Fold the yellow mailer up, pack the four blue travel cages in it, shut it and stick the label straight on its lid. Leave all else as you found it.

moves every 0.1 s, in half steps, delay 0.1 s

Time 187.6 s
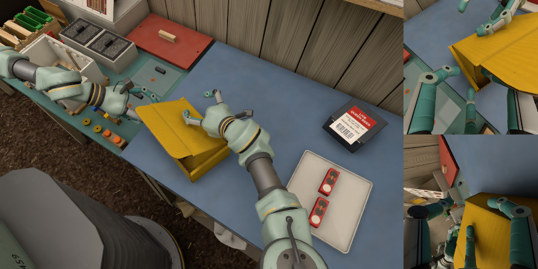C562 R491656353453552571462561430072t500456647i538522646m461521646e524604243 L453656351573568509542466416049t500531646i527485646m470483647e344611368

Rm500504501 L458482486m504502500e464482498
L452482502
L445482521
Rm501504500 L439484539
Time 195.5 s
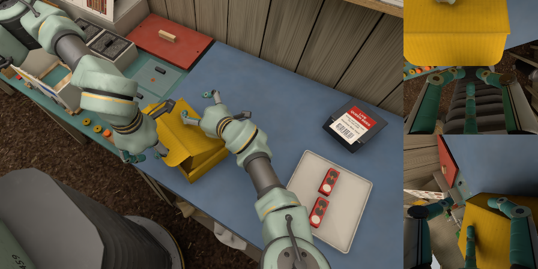C562 R490656352453552571459559430072t500456647i538522647m462522646e524602244 L461637311502600502593499462024t500520646i518490647m483490646e408577357

L541502532498500503500
L536506529
Rm500501501 L521512518
L508516509
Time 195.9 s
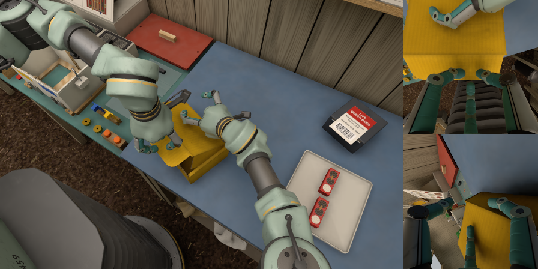C562 R490656352453552571459558430072t500456647i538522647m462521646e524602244 L468637317500600500593500462024t500520646i518490647m483490646e409576356

R496496499501500498500 L502518501500500500500
Rm500502500 L500516500
R494498498504500495500 L497518498504500495500
R495498496505500494500 L492524497507500490500
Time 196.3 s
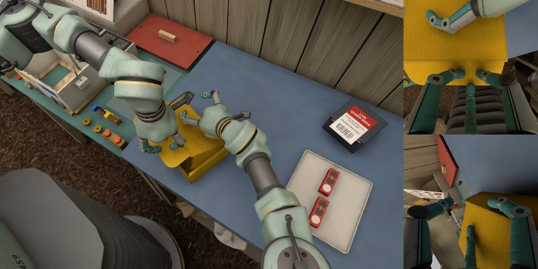C562 R490656352453552571459559430072t500456647i538522647m462522647e524602243 L469640317500600500593500462023t500519646i517490646m483490646e410578355

R495498496506498492500m500500499 L489530494513500482500
R495496496506498492500m500499500 L489534494517500477500t500501501
R495498496506498492500m500499500 L492536497519500474500e491532508
R494498495507498490500 L496536499520500473500t500502501
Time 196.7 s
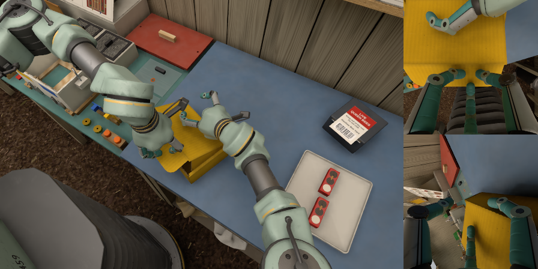C562 R489656352455552573462563432073t500456647i538522647m462522646e524602243 L468645317510599508592494462023t500519646i517490646m483490646e409581357

R494500495507498490500 L499536502519498474500i501500501
R492498497507498490500 L502534501518500476500
L503524502513500482500t500503501
hold
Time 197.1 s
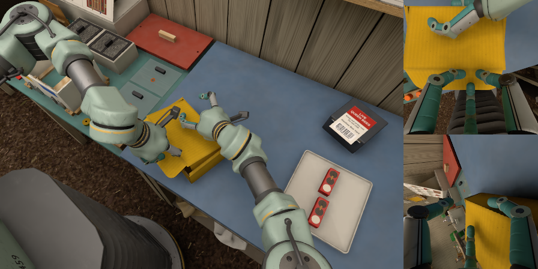C562 R489656351457551574467568434073t500456647i539522647m462522647e525601242 L469651317524595519591484461023t500519646i516490646m483490646e408585358

R497498498 Li503501501
Lt500502501
hold
Li503500501
Ri499500499
L494490495
L486474489502500497500
